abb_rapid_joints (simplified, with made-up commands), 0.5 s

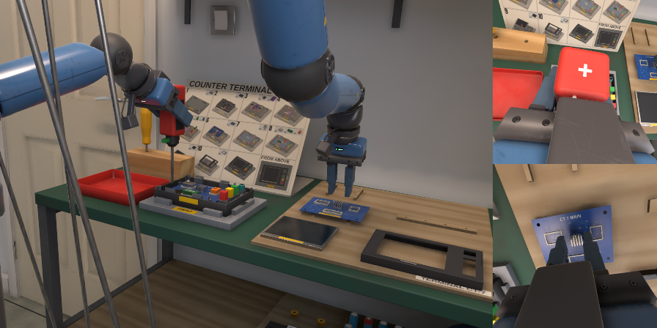R joints -2 29 58 0 -74 1, 649 -195 64, 21 1 -98, 3 -100 0, 27. L joints -15 -18 126 -11 -54 13, 486 141 208, 81 -6 -59, -8 -100 0, 46. Torso joints 823. Base. Camera -306 -431 357, 87 43 -25, 46 -89 4
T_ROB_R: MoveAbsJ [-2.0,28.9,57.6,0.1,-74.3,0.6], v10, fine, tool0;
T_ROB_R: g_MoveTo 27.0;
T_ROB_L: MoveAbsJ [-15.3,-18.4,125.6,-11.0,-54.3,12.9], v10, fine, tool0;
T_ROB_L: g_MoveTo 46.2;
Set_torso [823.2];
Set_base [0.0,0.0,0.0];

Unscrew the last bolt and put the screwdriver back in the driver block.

T_ROB_R: MoveAbsJ [-2.0,28.9,57.5,0.0,-74.2,0.6], v10, fine, tool0;
T_ROB_L: MoveAbsJ [-11.3,-19.6,122.9,-7.9,-49.8,9.1], v60, fine, tool0;
T_ROB_L: g_MoveTo 36.6;
Set_base [0.1,-0.1,0.0];
